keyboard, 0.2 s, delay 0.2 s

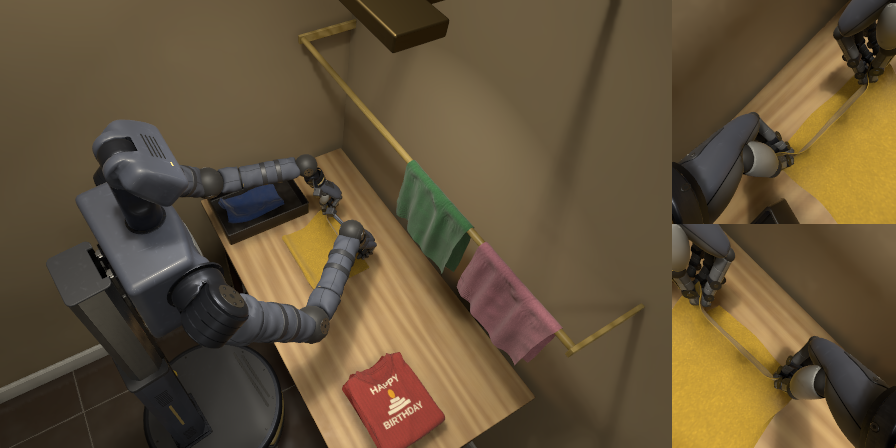R 116 1376 900, -22 97 -5, 71 20 68, 0, tips 15 41 125, 22 50 126, 3 49 126, -12 47 122, -27 49 109. L 27 1375 1062, -16 97 -16, -95 -19 -23, 0, tips 15 -40 125, 21 -51 126, 4 -49 126, -13 -47 122, -28 -49 109. Base. Camera 2248, 3 81 59, 100 -4 0

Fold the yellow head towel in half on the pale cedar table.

R> d2 r2 w1 k3 j3 L> d2 r2 w1 k1 q1 j4
